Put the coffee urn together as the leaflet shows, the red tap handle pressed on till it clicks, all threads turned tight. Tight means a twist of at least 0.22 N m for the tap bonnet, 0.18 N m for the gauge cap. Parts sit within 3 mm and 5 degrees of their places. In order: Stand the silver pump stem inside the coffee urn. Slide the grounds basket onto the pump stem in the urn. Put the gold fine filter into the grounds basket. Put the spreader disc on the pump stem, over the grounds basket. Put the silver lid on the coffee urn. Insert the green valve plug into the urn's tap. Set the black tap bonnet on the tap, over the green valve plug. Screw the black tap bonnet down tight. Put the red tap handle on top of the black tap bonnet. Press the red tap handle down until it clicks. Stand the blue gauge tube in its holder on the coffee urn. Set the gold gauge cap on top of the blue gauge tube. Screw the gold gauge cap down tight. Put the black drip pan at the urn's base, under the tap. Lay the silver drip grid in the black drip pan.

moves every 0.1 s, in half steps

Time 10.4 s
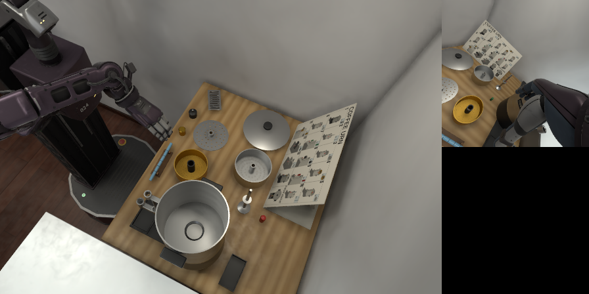C562 R465688368500600500591500458081t513490603i518589604m503590605r489590602l476588586e392635334

R500500502
hold
Ri501500500r500491501l500498501
Rm501500500r500464495l502480506
Ri502500500m502500500r502447472l505455497
Rr502458456l506449473
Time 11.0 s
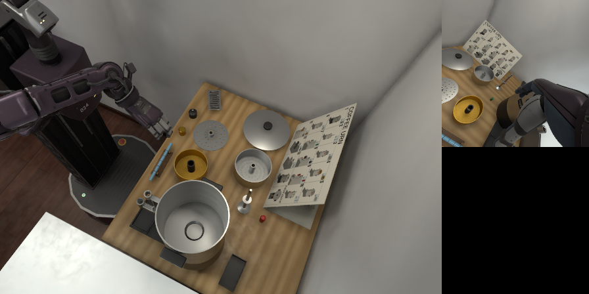C562 R465688368500600500591500458081t513490603i519589604m504590605r490551595l478564591e392635334

Rr502482464l503470461
Rl502491469
Rl500500489
Rr500500496l501500496
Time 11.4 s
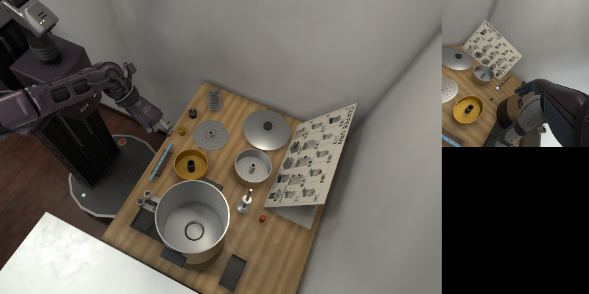C562 R465688368500600500591500458081t513489603i520589604m505590605r491533559l482532552e392635334

Rr500500498 B503503499
Rr500500498 B509510497
Rl500500499 B519520493
B529529489
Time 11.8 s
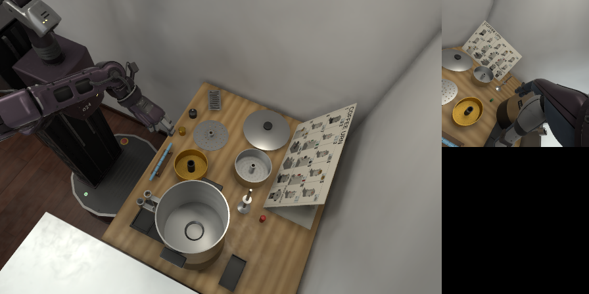C562 R467688368501600500590500457081t513489603i520589604m505590605r492533556l482533550e396635336

B537538486
B542543485
B545546484
B547547483
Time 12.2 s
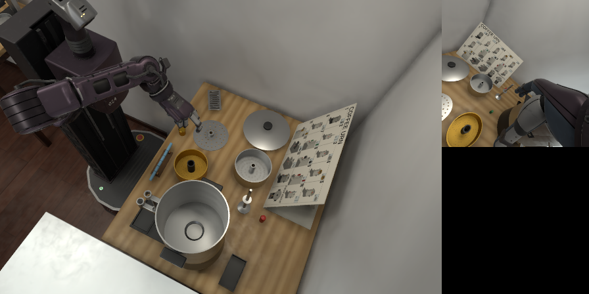C562 R489688373500600500589500453081t513489603i520589604m505590605r492533556l482533550e414635343

B545546484
B541541486
B534535488
B526527490
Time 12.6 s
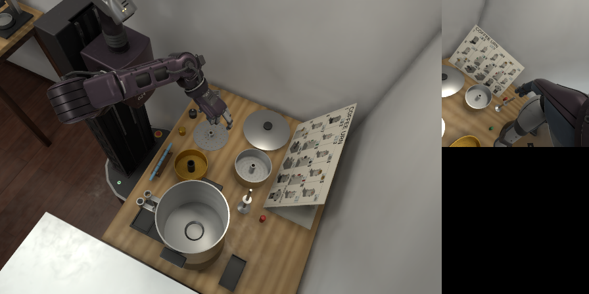C562 R511688377500600500586500450081t513489603i520589604m505590605r492533556l482533550e433635350

B517517493
B507507497
hold
hold
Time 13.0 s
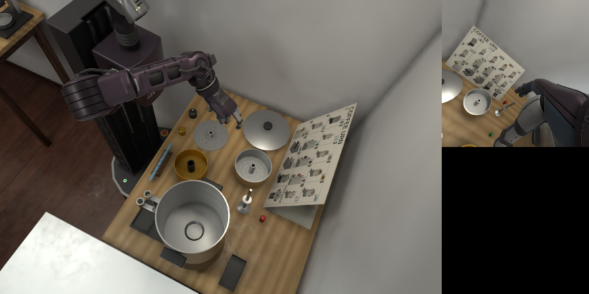C562 R515688377500600500586500449081t513489603i520589604m505590605r492533556l482533550e438635352

hold
hold
hold
hold
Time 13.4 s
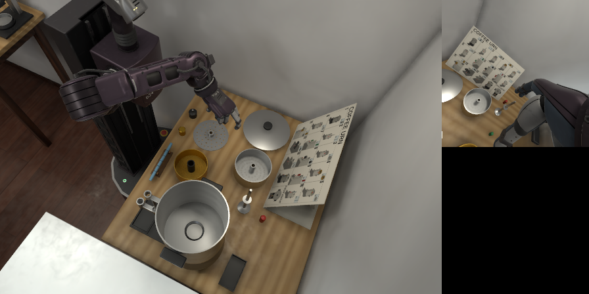C562 R515688377500600500586500449081t513489603i520589604m505590605r492533556l482533550e438635351

hold
R507510492500504500500t500505501i500493501m500494500
R517524479500508500500t500512501i500485501m500488500
R530544462500512500500t500513501m500488500
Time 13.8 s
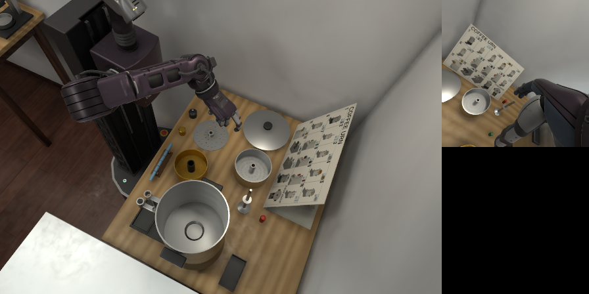C562 R516690375500600500584500446074t513495604i520581606m505583605r492533556l482533550e440636351

R537556448500516500500t500512500i500489500m500488500
R542566439500518500500t500512500i500489500m500488500
R544568435498520500500t500511500i500495500m500488500
R546570435498520500500t500505500i500495500m500495500e547546475
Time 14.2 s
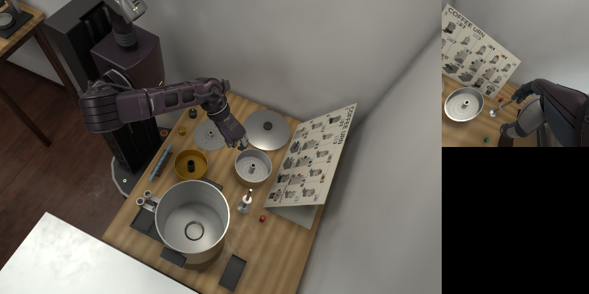C562 R524703363500600501578501437044t513510605i520567606m505568605r492533556l482533550e447642347

R546570433498522498500t500504500i500497500m500496500e547552475
R546570433500522498500t500505499i500496499m500497499r500501499e547554477
R544568435500520498500t502523495i499488498m500488497r500500498l500501498e545562475
R542566437498520500500t500508499i500496499m500496499r500500499l500501500e545562479
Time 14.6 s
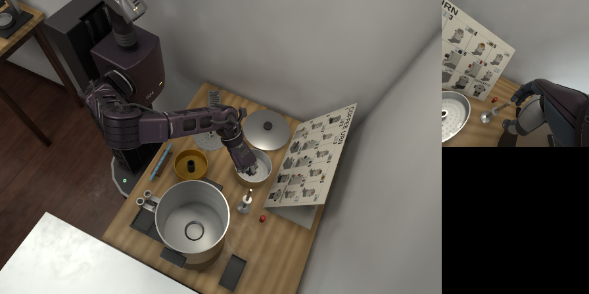C562 R534717350500600501568501426028t513520603i520561605m505561604r492534555l482533549e457653343

R540564439498520500500t499494501i500503501m500503501l500500501e541556489
R533550454498516498500r500500501
R524534468498510498500e522538493
R513518483500506498500e511530489
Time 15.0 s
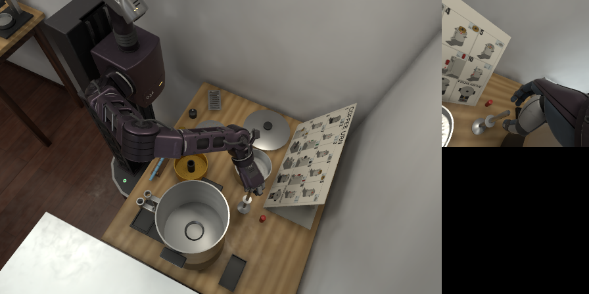C562 R541728339500600500559500419035t512516604i520563606m505563605r492533555l482533550e464663341

R505508492e503522490
hold
R500500502
hold
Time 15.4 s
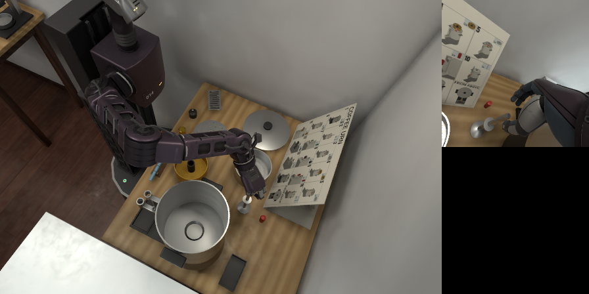C562 R542729338500600500558500419036t512515604i520564606m505564605r492533556l482533550e464666340

hold
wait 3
R498496506
hold
hold
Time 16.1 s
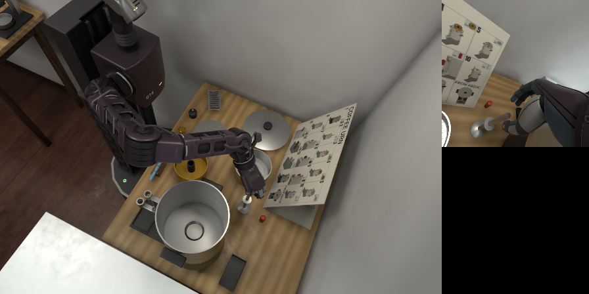C562 R542729338500600500558500419037t512515604i520564606m505564605r492533556l482533550e464665340

hold
R496512500498500500500t501506500i500494500m500495500
R492526499
R492536499i500494500m500495500
R496540500t500504500i500494500m500495500
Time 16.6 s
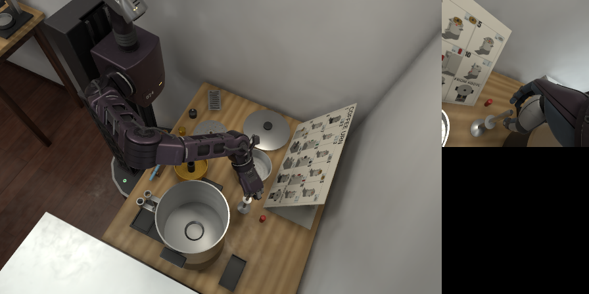C562 R541733338500600500558499419026t513520604i520558606m505559605r492533556l482533550e464667339

R498538504t500504500i500494500m500495500
R498532504t500504500i500494500m500495500
R498518502t500504500i500494500m500495500
Rt500504500i500494500m500495500
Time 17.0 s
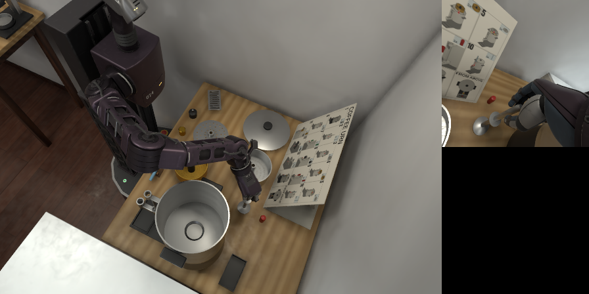C562 R540740338500600500558500419015t513524605i520550606m505553605r492533556l482533550e466671338

Rt500505500i500493500m500495500
Rt500505500i500493499m500495500
R500498504t500505500m500495500
Rt500502499i500497499m500499499
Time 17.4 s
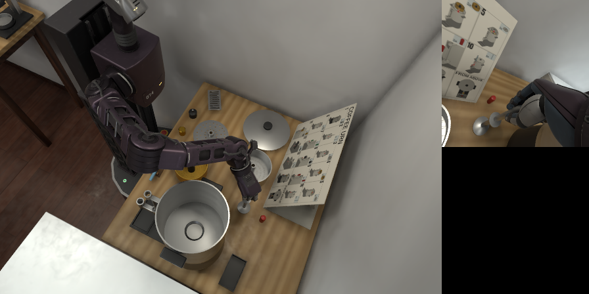C562 R540740338500600500558500419005t513528605i520544606m505548606r492533556l482533550e466671338

Rt500507498i499497499m500498498r500501499l500500499
Rt501509497i499496499m500497498r500500497l501500498
Rm500496498
Ri499495498m500495498r500500498l501500498
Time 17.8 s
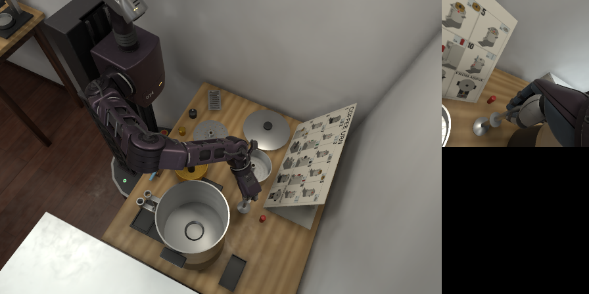C562 R540740338500600500558500419004t513529604i520543606m505548605r492533553l482533549e466671338

Rr500500498l500500498
Ri499497499r500500498l500500498
hold
R498488502r500500498l500500498
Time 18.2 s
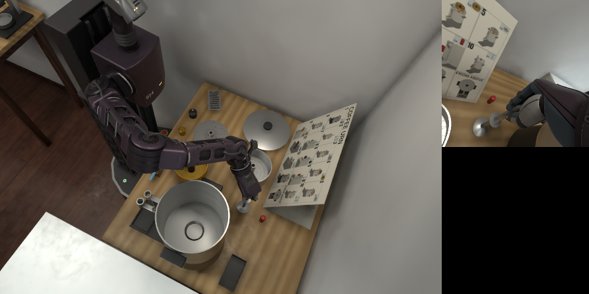C562 R540740338500600500558500419003t513529604i520542605m506548605r492533551l482533547e466671338

R498468502
R496440500e484466505
R490412497500498502500e476454505
R486392495500496502500r500501499l500501499e464450502
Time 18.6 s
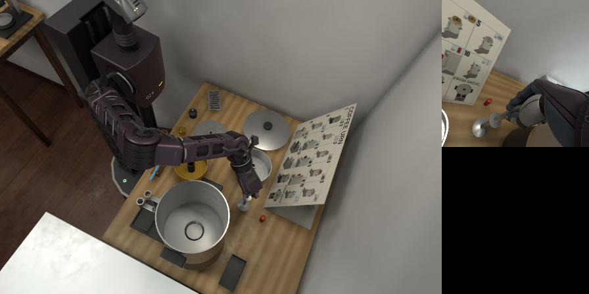C562 R540730337500600500558500419003t513529604i520542606m506548605r492533550l482533545e463665339

R481384491500494500500e458452501
R481382489500494500500e458454503
R481382491498494500500e462458506
R481382491498494500500r500501499l500501500e467458510
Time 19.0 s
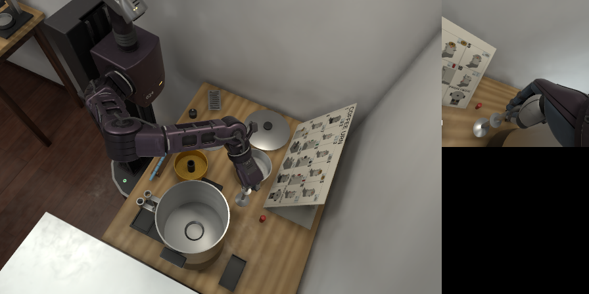C562 R536707334500600500562500421003t513529604i520542606m506548605r492534549l482534544e455656339

R479384491500492500500e469452520
R479382491e472450526
R479380491500494500500e478448533
R482382493500494500500e484454533
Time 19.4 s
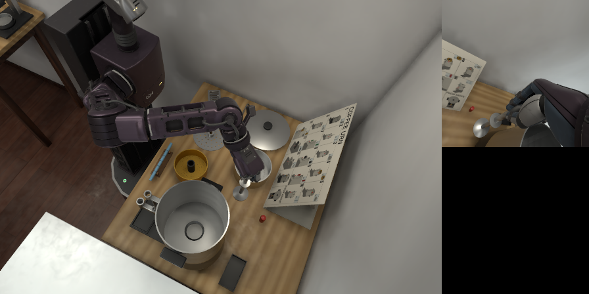C562 R532683332500600500565500424003t513529604i520542606m506548605r492535548l482535544e449646344

R481382491498494500500e490456539
R481384491498494500500e498466534
R477382487500492500500e504468538
R465394480500488502500e496470536
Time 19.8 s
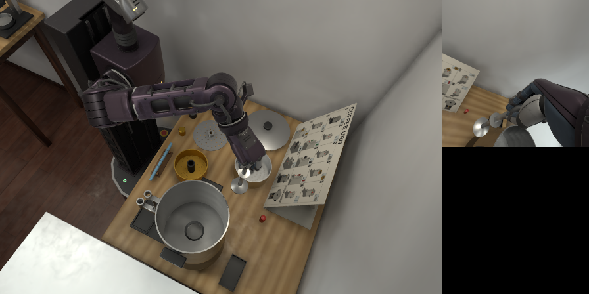C562 R528660330500600500569500427003t513529604i520542606m506548605r492535548l482535544e448639351

R446410469498482500500e478470529
R425434457498476500500e452480505
R410466445500472500500e430498474
R404494438500470500500e419514455
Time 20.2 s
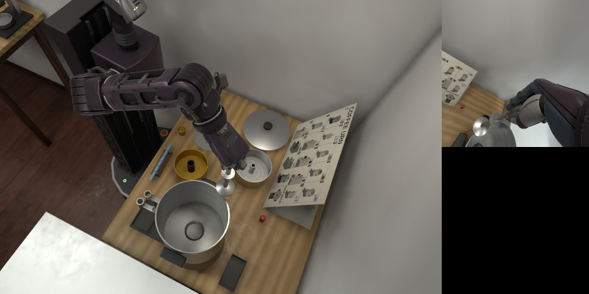C562 R515646321500600499579500439003t513529604i520542606m506548605r492535548l482535544e440635352

R402512436500468500500e415524451
R415528447500472502500m499494497e421530457
R436550464500478502500
R461570478500488502500
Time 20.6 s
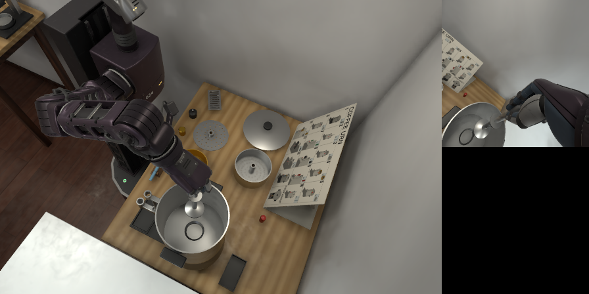C562 R497652309500600500589500455003t513529604i520542606m505548605r492535548l482535544e424641343

R483578491500494500500e451550459
R498578500e463554460
R502578504e472554464
R500580504e476556465
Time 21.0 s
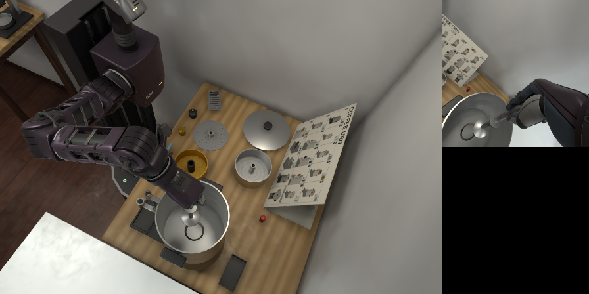C562 R495666308500600500591500457003t513529604i520542606m505548605r492535548l482535544e416651335

R498580504e478558467
R500580502
R500578502
R500580502e483552477
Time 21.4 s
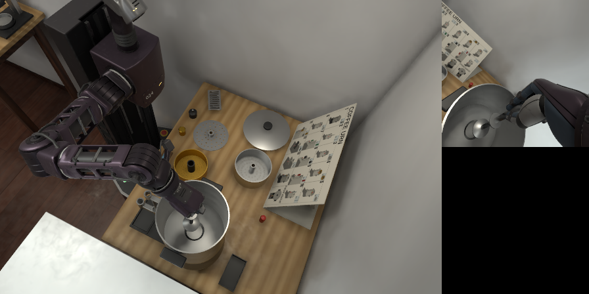C562 R495683308500600500590500457003t513529604i520542606m505548605r492535548l482535544e411661329

R500582504e485550479
R500572502e487542485
R500562502e489538489
R498542502e493532490
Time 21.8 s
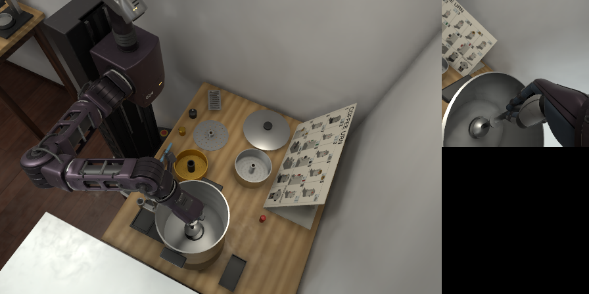C562 R495700308500600500590500457003t513529604i520542606m505548605r492535548l482535544e409670326

R500524502
R500512502
hold
hold
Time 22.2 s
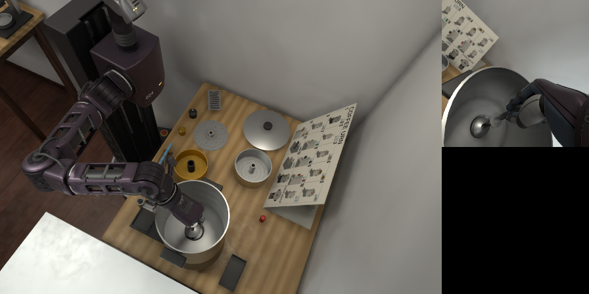C562 R495703308500600500590500457003t513529604i520542606m505548605r492535548l482535544e409672325

hold
R502498502
R504500500502500496500
R504504500
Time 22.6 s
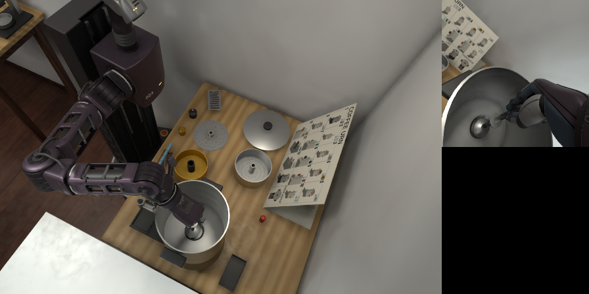C562 R495703308500600500590500457003t513529604i520542606m505548605r492535548l482535544e409672325

R502508500
R500510502
R500510502
R500510502
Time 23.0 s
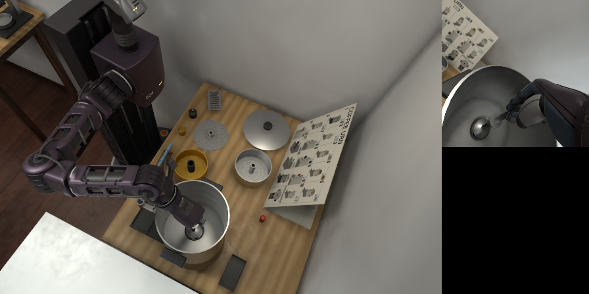C562 R496705307502600501590499457003t513529604i520542606m505548605r492535548l482535544e408674325

R500510502
R500510502
R500510504e498516496
R500510504
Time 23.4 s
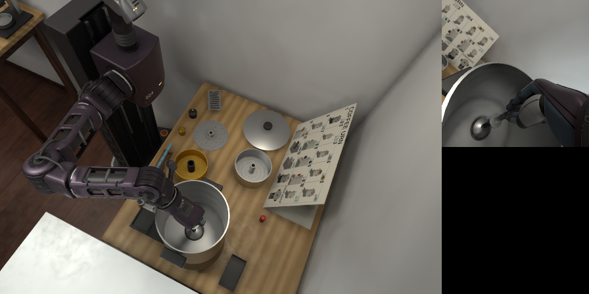C562 R496708307502600501590499457003t513529604i520542606m505548605r492535548l482535544e408675324

R500510502
R500510502
R500512502
R500498502
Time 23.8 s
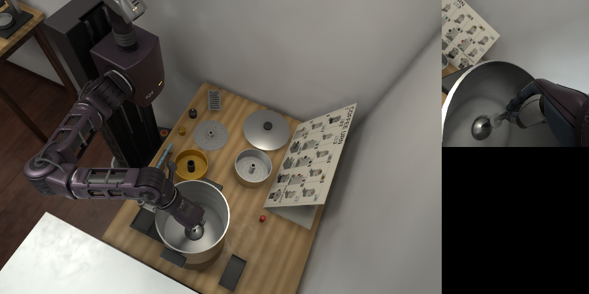C562 R496710307502600500590498457002t514529604i520542605m505547604r492535548l482535544e408677324

hold
hold
hold
hold
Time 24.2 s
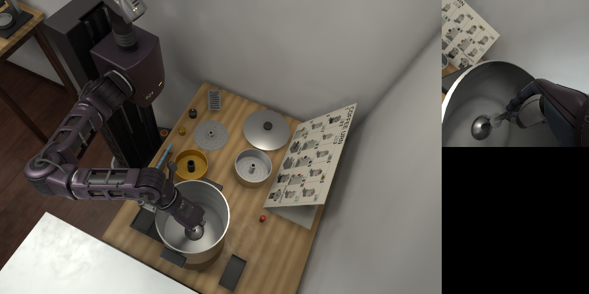C562 R496709307502600501590499457003t514529604i520542605m505547605r492535548l482535544e408676324

hold
Rt499505499i500499500m500497499
Rt500501500i500499500m500499500
Rt500498500i500502500m500502500
R500496504t500496500i500505501m500504500
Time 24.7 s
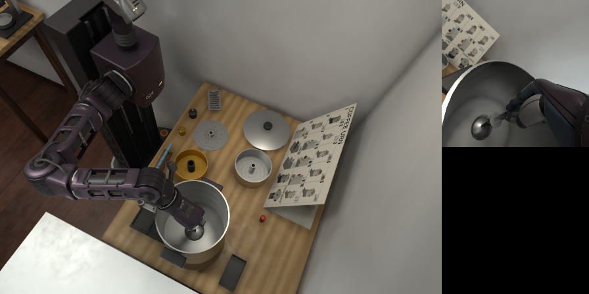C562 R496709307502600501590499457005t514528605i520542606m505548605r492535548l482535544e408676324

R500484504t500493500i500511500m500508500r500500501l500500501
R500472502t500491500i500513499m500510500r500498502l501498502
R500456502t499495500i500513499m500506500r500499505l500499502
R500446504t499499500l501498503
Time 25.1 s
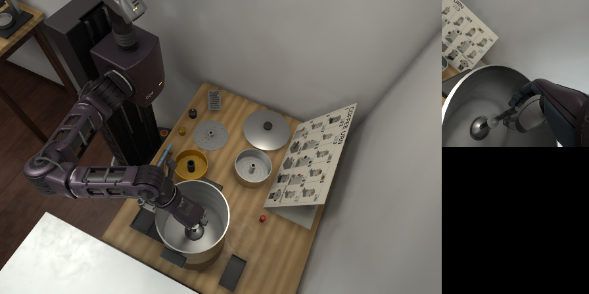C562 R496704307502600501590499457024t513520605i520554605m505558605r492534551l482533546e409675324

R500450504r500500503
R500460502i500501500r500500502l501499502
R500474502r500500502
R500486502l500500501
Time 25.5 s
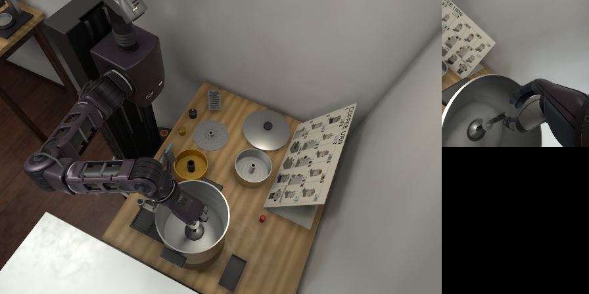C562 R496696307502600501590499457025t513521605i520558605m505558605r492534554l483532548e410672325

R500494502
Rl500500501
hold
hold
Rl500501501
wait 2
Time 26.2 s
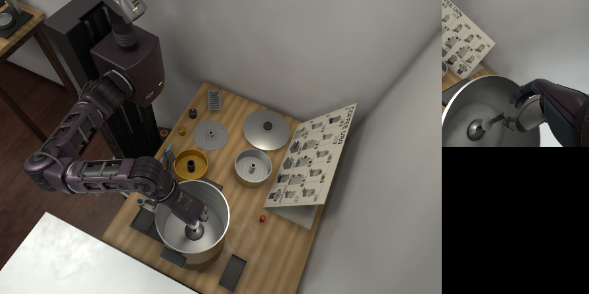C562 R496695307502600501590499457025t513521605i520558605m505558605r492534555l482533550e410672325

R502500502
hold
hold
hold
R511492519500504500500t500494500i500505500m500505500
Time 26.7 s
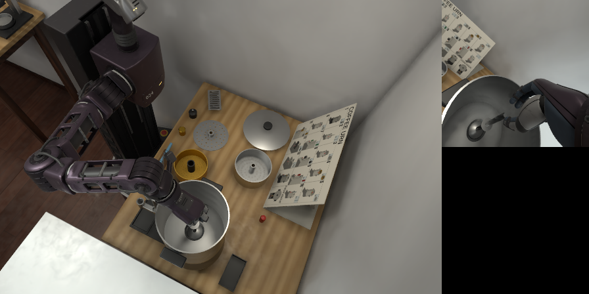C562 R496696307502600501590499457025t513521605i520558605m505558605r492534555l482533550e411672325

R526486536500508500500t500489500i500511500m500511500
R548484561498512500500e537460510
R561488578498516502500e551450515
R570494592500520500500e565448518
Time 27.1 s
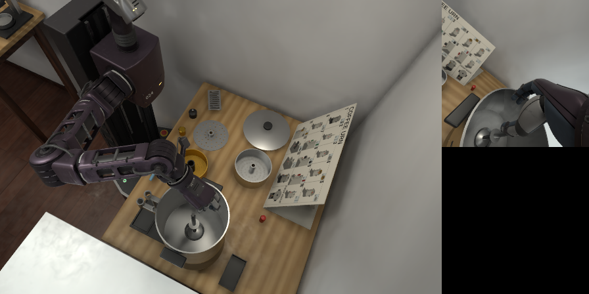C562 R504693317501600500587499450045t513511605i520568605m505569605r492534555l482533550e417665327

R572506594500520500500e573454521
R568532586500518500500e575466519
R561556578500516500500e575478519
R555576571500516500500
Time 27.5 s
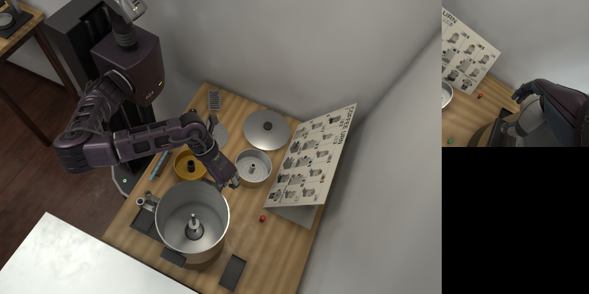C562 R518699335501600500580499439046t513510605i520569605m505569605r492534555l482533550e433657331

R548586563500514500500
R546590559500512500500
R546594559500512500500
R546594559500512500500e588522525
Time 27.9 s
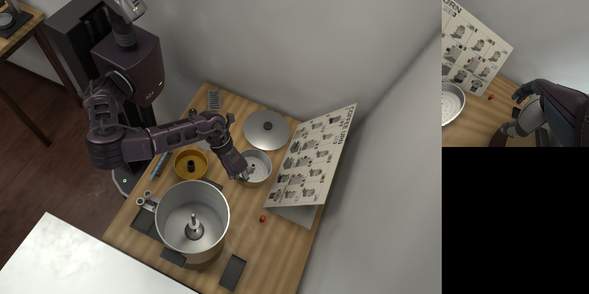C562 R527717347500600499574500432046t513510605i520569605m505569605r492534555l482533550e449659335

R544594559500514498500e590530528
R544592559500514498500e588536533
R544594559500512500500e591544538
R546592559500512500500e587550545
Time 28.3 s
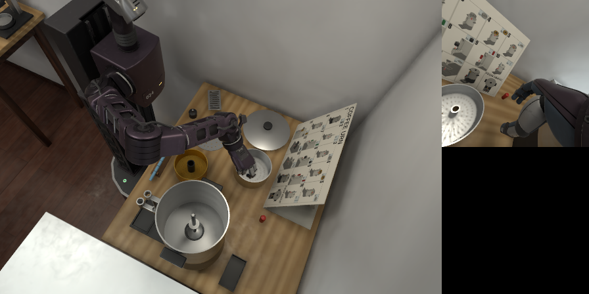C562 R536736359500600499567500426046t513510605i520569605m505569605r492534555l482533550e467666342

R546592559500512500500e583558549
R544590559500512500500e577562553
R542586556500512498500
R533570546500510498500
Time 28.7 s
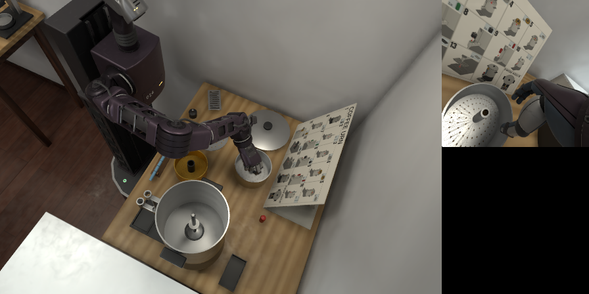C562 R545755370500600500560500420046t513510605i520569605m505569605r492534555l482533550e483678352

R524550535500506498500
R513528521500504500500
R505514512
hold
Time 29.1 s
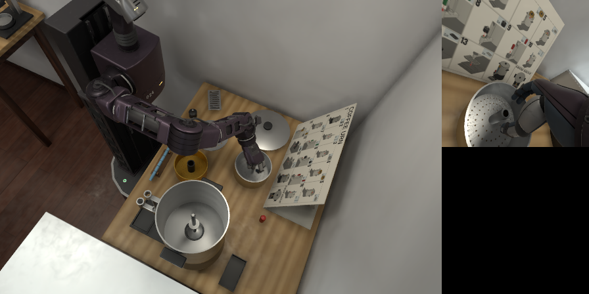C562 R549762375500600500558500418046t513510605i520569605m505569605r492534555l482533550e488685358

R500500502
hold
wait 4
R498498500
hold
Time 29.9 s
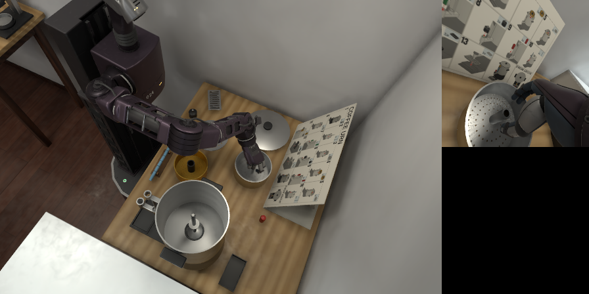C562 R549762375500600500558500418046t513510605i520569605m505569605r492534555l482533550e488685357

R498498502
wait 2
R500512502t500507500i500495500m500495500
R500528502
R500536502i500495500m500495500
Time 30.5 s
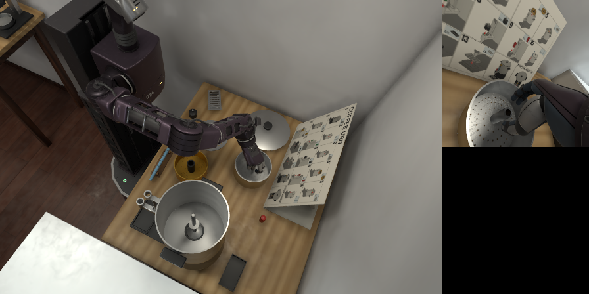C562 R549765375500600500558500418038t513515605i520565605m505565605r492534555l482533550e489687358

R500532502t500505500i500495500m500495500
R498520502t500505500i500495500m500495500
R498506502500500498500t500505500i500495500m500495500e504500506
Rt500505500i500495500m500495500
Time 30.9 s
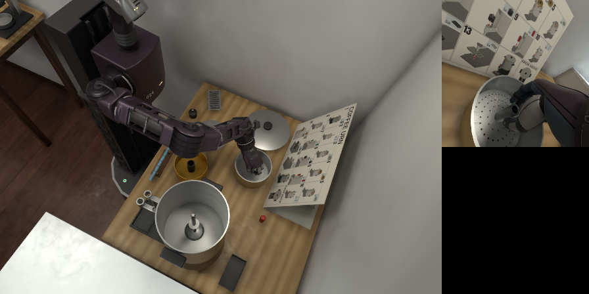C562 R549769375500600500558500418027t513520605i520559605m505559605r492534555l482533550e489690358

Rt500505500i500495500m500495500
Rt500505500i500495500m500495500
Rt500506500i500495500m500495500
Rt500501499i500495500m500495500
